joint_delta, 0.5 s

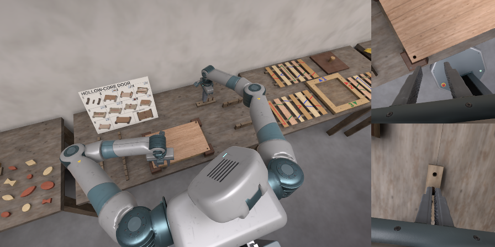R joints 80 26 -99 49 92 -74 -67, 777 -297 874, 0 0 -100, 100 1 0, 7. L joints 71 34 -88 140 73 -96 90, 373 122 949, 0 0 -100, -26 -97 0, 49. Torso joints 786. Base. Camera 34 126 1904, 49 -19 -85, -33 -94 2

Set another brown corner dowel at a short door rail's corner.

R561531485575521463539493 L499500499500498500500500 T501 B500500500
